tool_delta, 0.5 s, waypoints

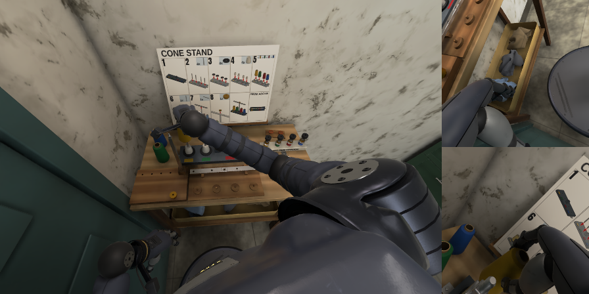R -150 462 466, -13 94 31, -38 -33 86, 41, tips 15 18 124, 23 74 125, 6 74 125, -10 42 56, -22 42 51. L -199 683 56, -14 96 -24, -58 -28 -77, 96, tips 15 12 123, 21 -106 124, 4 -106 125, -13 -107 122, -28 -104 102. Base. Head -33 52. Camera 661, 0 79 61, 100 0 0

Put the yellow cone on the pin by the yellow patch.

R500477558502500500485t501518496i499492498m500491497r500500501l501499501 L500500500 B500500500 E501500
